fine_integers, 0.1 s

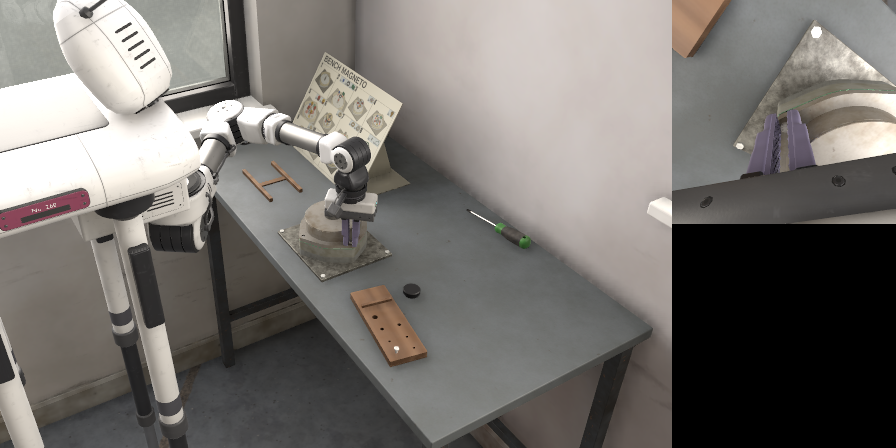R 614 -69 71, 0 0 -100, -72 70 0, 9. Base. Camera -118 -1211 1065, 42 70 -57, 85 -52 0
61381,-6901,7147,-12230,28917,-12,914,0,0,0

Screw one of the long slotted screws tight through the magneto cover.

61540,-6939,7147,-13233,28475,-16,2414,3,-4,-1
